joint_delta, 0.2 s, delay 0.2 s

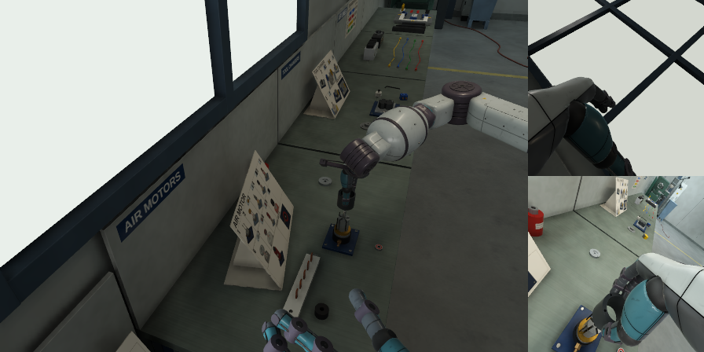R joints 103 49 -95 109 64 -114 143, 658 -297 212, 2 0 -100, 7 -100 0, 49, tips 22 20 154, 34 90 155, 9 89 154. L joints 30 25 37 134 48 -49 70, 570 455 601, 79 -59 17, -50 -78 -39, 119, tips 21 13 152, 30 -130 154, 6 -130 154. Torso joints 533. Base. Camera 525 738 1003, 32 -75 -58, -93 -37 -2

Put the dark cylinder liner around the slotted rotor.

R521482456480532514551485t502529495i498485497m500488496 L500502501499503500500500 B500500500
